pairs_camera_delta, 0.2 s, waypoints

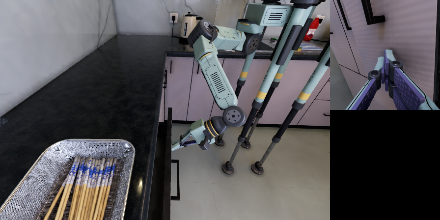R 44 143 618, -77 49 41, -62 -74 -28, 0. Camera 1198, 1 -80 -60

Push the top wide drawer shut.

position x=-34 y=-2 z=+2 rotation rx=+0.0 ry=+0.1 rz=+0.4
